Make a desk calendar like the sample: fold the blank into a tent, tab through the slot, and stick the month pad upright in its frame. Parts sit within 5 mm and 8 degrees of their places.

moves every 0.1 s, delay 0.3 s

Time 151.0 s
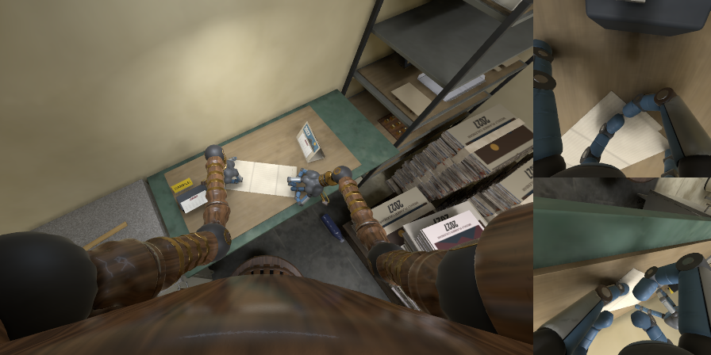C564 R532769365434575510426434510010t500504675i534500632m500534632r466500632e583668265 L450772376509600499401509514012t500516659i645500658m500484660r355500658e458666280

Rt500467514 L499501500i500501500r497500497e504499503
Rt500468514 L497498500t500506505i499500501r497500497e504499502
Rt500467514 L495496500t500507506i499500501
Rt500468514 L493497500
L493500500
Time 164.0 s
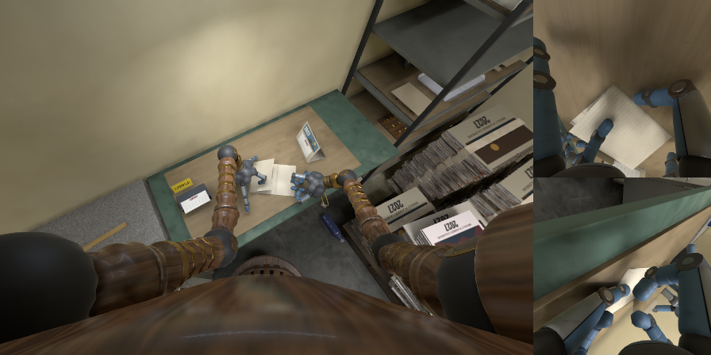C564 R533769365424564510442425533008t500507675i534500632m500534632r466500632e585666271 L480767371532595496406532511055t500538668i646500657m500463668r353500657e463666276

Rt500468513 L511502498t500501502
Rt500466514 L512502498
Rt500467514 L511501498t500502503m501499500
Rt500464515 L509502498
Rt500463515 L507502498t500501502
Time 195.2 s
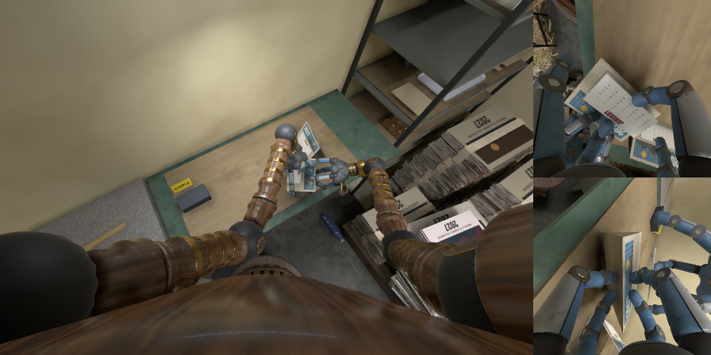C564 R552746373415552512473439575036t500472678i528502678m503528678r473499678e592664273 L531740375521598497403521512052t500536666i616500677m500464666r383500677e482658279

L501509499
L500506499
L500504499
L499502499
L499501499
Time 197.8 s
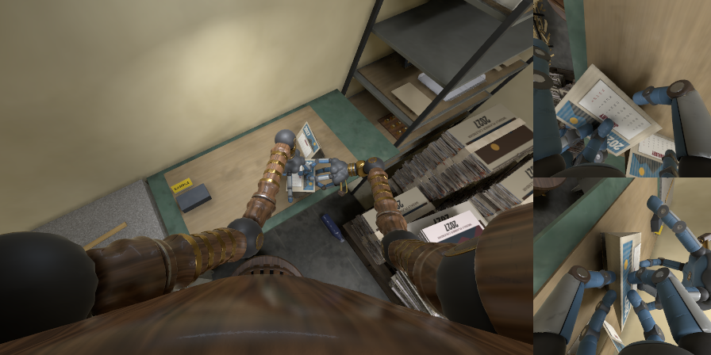C564 R552747373415552512473439574035t500472678i526501678m501526678r473499678e591664273 L529748375519598497403519511055t500539669i645500658m500464667r357500661e481658280

Rm499498499 Lm500494504r497500497
Lm500493505r497500497
R499499499 Lm500492505r497500497
Lr497500497
L499501498m499491505r497500497
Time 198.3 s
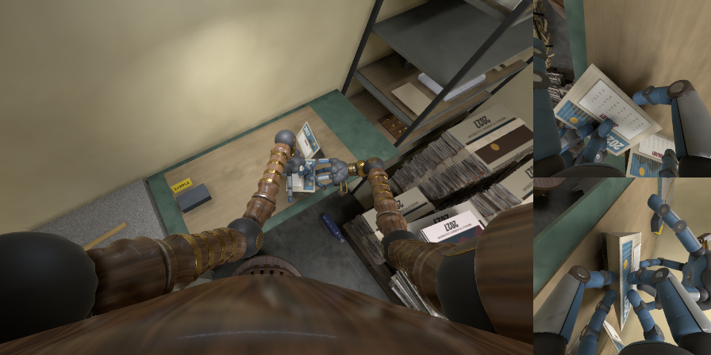C564 R552747373415552512473439574034t500472678i525500677m501525677r473499678e591664273 L529748375520598497403520511054t500539669i645500658m500464667r359500662e481658281

L498494498r497500497e505498500
L496485499m499491505r494500495
L490474500m500497501
Rt500501500 L481468500m500504498r493500493
R495497498499499496500 L470473502m501506497r497500497
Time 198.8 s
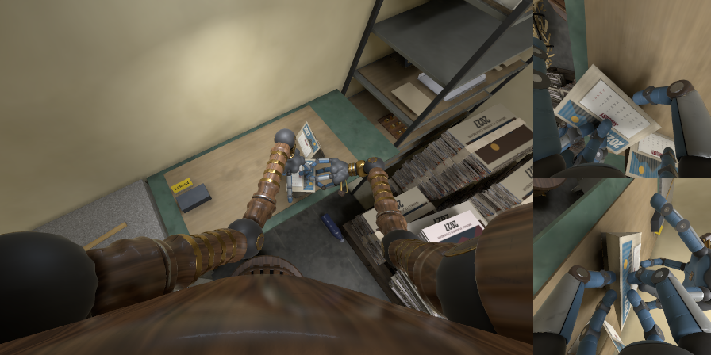C564 R552747373415552512473439574034t500472678i526501677m501525677r474499678e591664272 L529745375519598497403519511062t500538669i645500658m499456672r360500663e481658279

R491495499499500492500 L460481504r498500498
R485493500498500488500e493505489 L454486504e488504501
R482492501498500484500e492505489 L452487504m500501499r495500496e489504502
R481492501498500482500 L454487504e489503503
R481493501498500482500 L454488505r498500498e489502505
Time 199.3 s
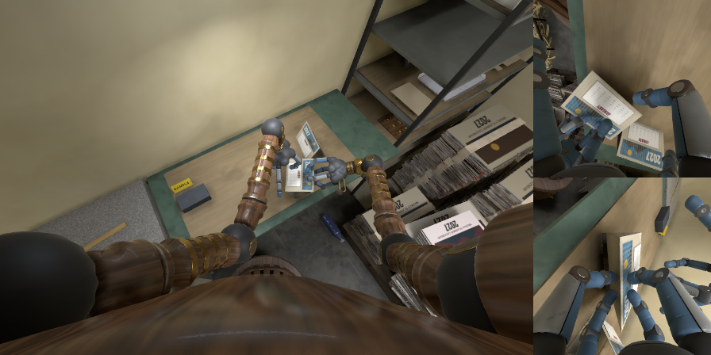C564 R549745373421561510466444576034t500472678i526501677m501525677r474499678e589665269 L511732377519598498402519511057t500538669i645500658m500461670r357500660e474662277

R480495501498500483500 L455488505e490501506
R480496501498500483500 L456489504e490501506
R480497501498500482500 L464491503e493500506
R480498501498500482500 L474493502
R480500501498500483500 L487496501
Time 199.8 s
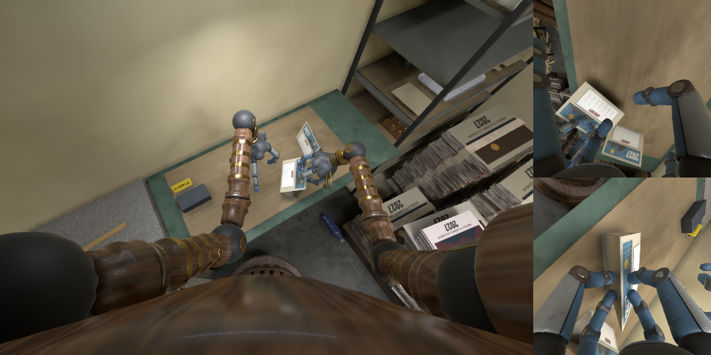C564 R540743374446584507450461578034t500472678i526501677m502526677r474499678e584668266 L487725381519598497403519511057t500539669i645500658m500462669r354500657e468664278

R480501501498500483500 L496499499
R481503501498500482500
R481503501498500483500
R485503501499500487500
R489503500500500491500
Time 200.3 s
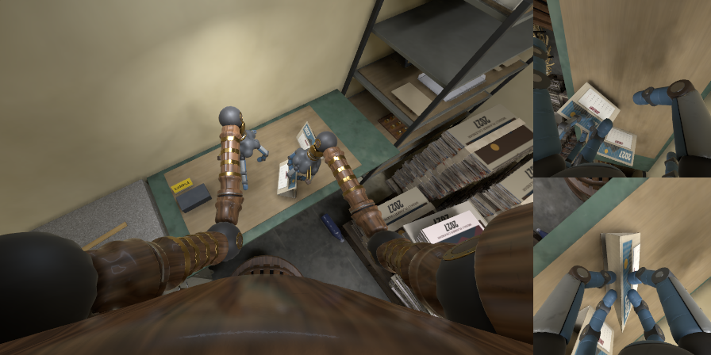C564 R530743375477597503441483579034t500472678i526501677m502526677r474499678e583665276 L480724381519598497402519511057t500539669i645500658m500462669r354500657e466664279

R494501499500500495500t500501500m499498500
hold
hold
Ri499500500r502501500
Rt500501499
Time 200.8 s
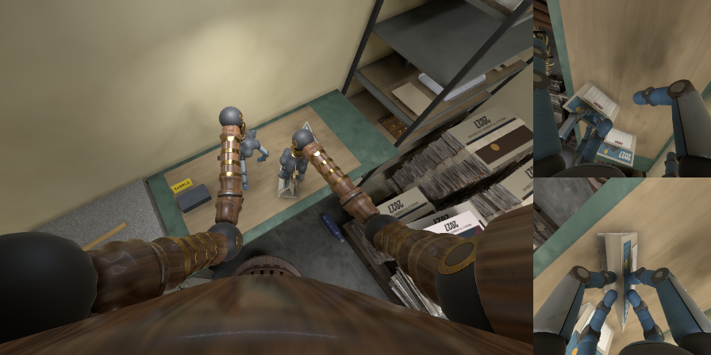C564 R526745376492600502439494579032t500473678i525500677m501525678r475499677e582663283 L480724381519598497402519511057t500539669i645500658m500462669r354500657e466664278

hold
hold
Rm499498499
R498500499
hold
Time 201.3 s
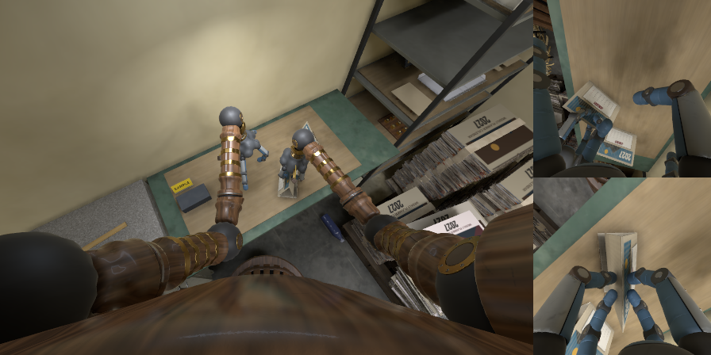C564 R526745376492600502439494579031t500474677i525500677m501525678r475499678e582663283 L480724381519598497402519511057t500539669i645500658m500462669r354500657e466664279

hold
hold
R495500499499500495500t500498501i502500500m500501500r499501500
R491499499499500492500t500487502i513500502m499513502r487501501
R493496500500500494500t500476502i526500502m500526502r475500501
R498491500500500498500t500476501i527500501m500528501r473500501
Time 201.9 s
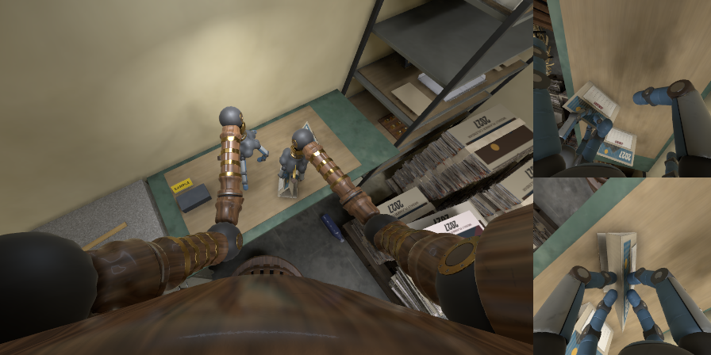C564 R526745376493600501439494579031t500474677i525500677m501524677r475499678e582662286 L480724381519598497402519511057t500539669i645500658m500462669r354500657e466664279

R500478499r481500500
R501467498e508496505
R508459497e512495504
R517457496e513496501
R530464495e516498494
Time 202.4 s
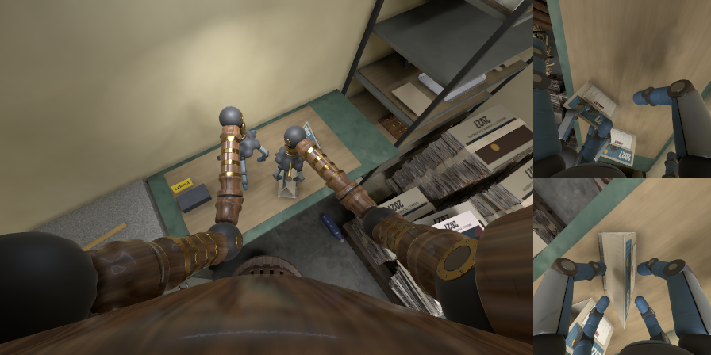C564 R524738376500600501439499579087t500446679i553500679m500553679r447500679e583661288 L480724381519598497402519511057t500539669i645500658m500462669r354500657e466664278

R539474494
R536483494
R527489494
R514495496
hold
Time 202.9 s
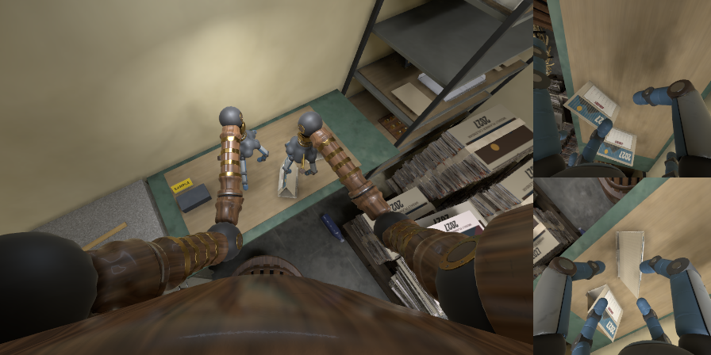C564 R538719374499600501439498579090t500446679i555500679m500555679r445500679e590661282 L480724381519598497402519511057t500539669i645500658m500462669r354500657e466664279

hold
hold
L499499499
Rt500514501i496500503m499496503r504501503
Rt500537502i491502508m499491508r509502508
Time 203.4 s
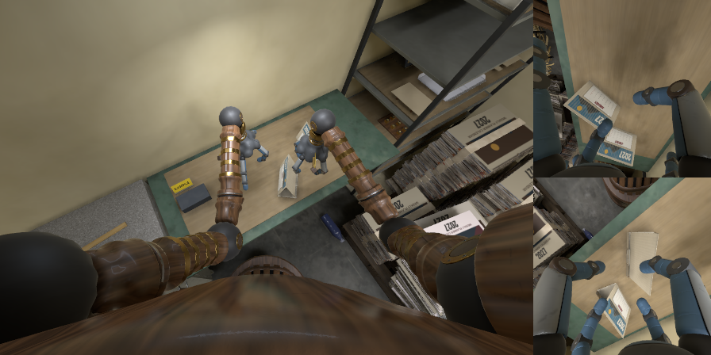C564 R544718373499600501439499579090t500446679i555500679m500555679r445500679e592661281 L480724381519598497402519511057t500539669i645500658m500462669r354500657e466664279

Rt500560493i486504510m499486510r514503510
Rt500566480i482504507m499482507r518503507
Rt500546479i484503503m500483503r516502503
Rm500489500
Rt500504497i496501500m500496500r504500500
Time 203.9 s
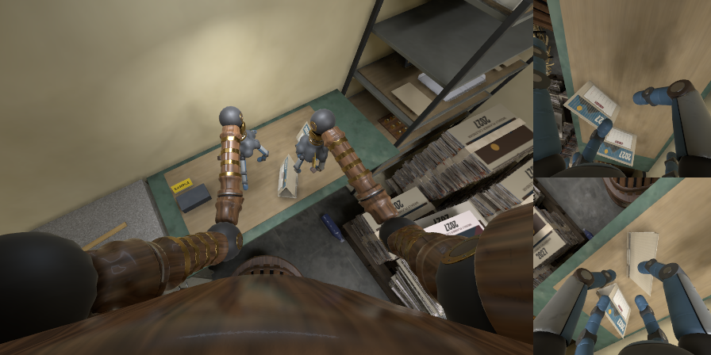C564 R544718373499600501439499579033t500495679i547503689m499547689r453502689e592661281 L480724381519598497402519511057t500539669i645500658m500462669r354500657e466664279

Rt500498501i494499496m500493496r505499496
Rt500486510i493497482m500490483r512498481
Rt500484511i497496459m501491459r507497460
Rt500481512i503496450m501504449r494497450
Rt500484510i510498463m501504457r486498464
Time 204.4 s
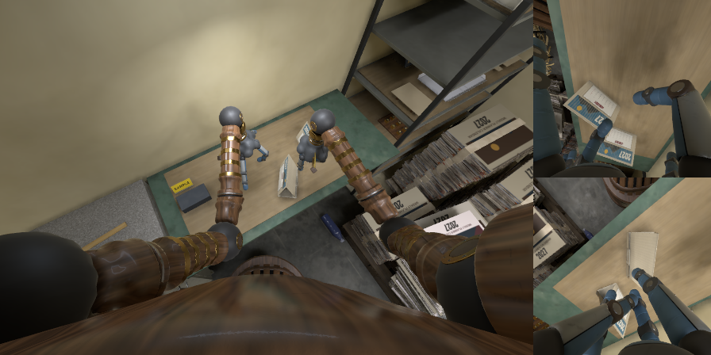C564 R544718373500600501439499579000t500525663i533505689m499534690r467503689e592661281 L480724381519598497402519511057t500539669i645500658m500462669r354500657e466664279

Rt500489507i510499483m500502475
Rt500494503i506500494m500505494r494500494
Ri503500498m500503498r497500498
R499500498 Lt500498498m500503496
R500505496502497504500 Lt500491494m500508494
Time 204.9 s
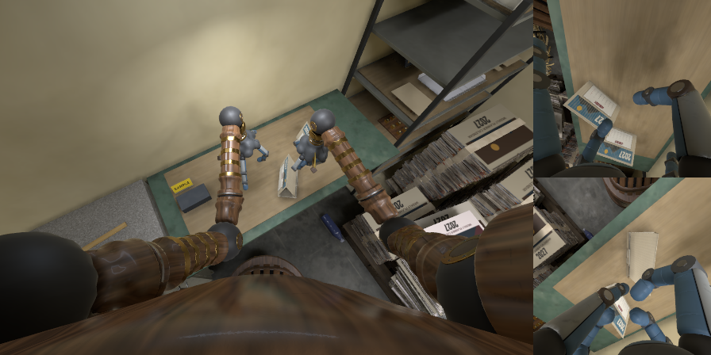C564 R544718373499600501439499579009t500504677i532500633m500532634r468500634e592661281 L480724381519598497402519511057t500539669i645500658m500462669r354500657e466664279

R501511493503495508500 Lt500488494m500512495
R503514491504493511500e492511471 Lm500510497
R502517490505492512500e488512467
R501518490505492513500e491509470 L500499498t500498500m500503500
R501518491505491513500e503503477 L507500498500500499500t500507502i500500501m500504498r501500501
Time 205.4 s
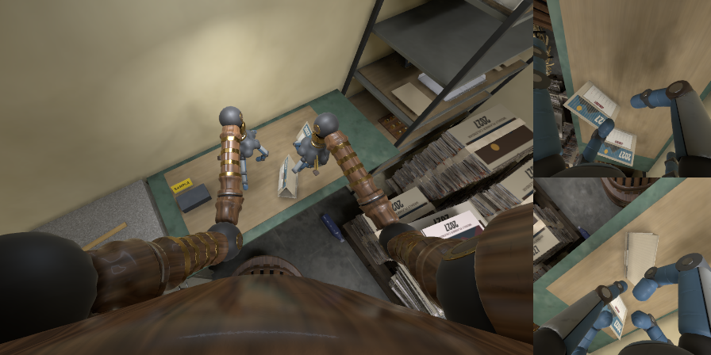C564 R544721372491600503435492575015t500500678i534500632m500535632r466500632e590665271 L480724381519598497402519511038t500528663i645500658m500471663r354500657e466664279

R502518491505491513500e518498482 L515501498500500498500t500500497i496500504m500513492r505500504
R503520490505491514500e524495484 L524502498500500498500t500497499i501500500m500499500r500500499
R504524487506490517500e518496484 L538502497500500496500t500495500i501500499m500496503r499500499
R504527486507488519500 L550502496500500495500
R503528486507487520500 L554503495500500494500
